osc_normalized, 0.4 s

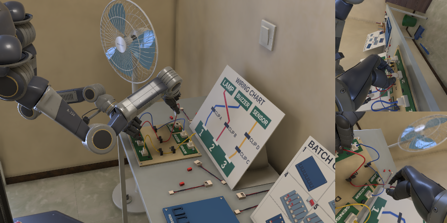R 621 -45 123, 48 8 -88, -16 99 0, 3, tips 15 35 125, 15 60 125, 7 45 65, -10 43 58, -21 41 52. L 466 -74 46, 67 -5 -74, -10 98 -16, 2, tips 13 -35 125, 16 -59 126, 7 -45 63, -10 -43 56, -22 -42 51. Base. Camera 210 -1248 814, 26 84 -48, 96 -30 1

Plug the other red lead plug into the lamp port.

[0.000, 0.000, 0.000, 0.000, 0.000, 0.000, 1.00, 0.000, 0.000, 0.000, 0.000, 0.000, 0.000, 0.000, 0.000, 0.000, 0.000, 0.000, 0.000, 0.000, 0.000, 0.000, 0.005, -0.007, -0.001, 0.108, 0.005, -0.144, 1.00, 0.000, 0.000, 0.000, 0.000, 0.000, 0.000, 0.000, 0.000, 0.000, 0.000, 0.000, 0.000, 0.000, 0.000, 0.000, 0.000, 0.000, 0.000]
